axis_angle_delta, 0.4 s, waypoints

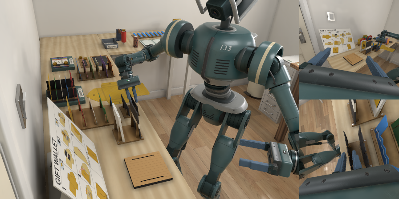R 267 -305 62, 16 51 -85, 85 -50 -15, 19. L 469 318 245, 35 -93 -7, -92 -33 -19, 110. Base. Camera 1110 450 773, -67 -52 -53, -63 77 5

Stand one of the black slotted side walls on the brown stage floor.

right position: 0.0 0.0 0.0; rotation: -0.47 -0.75 -0.46 0.1; gripper: 0.0
base: 0.0 0.0 0.0
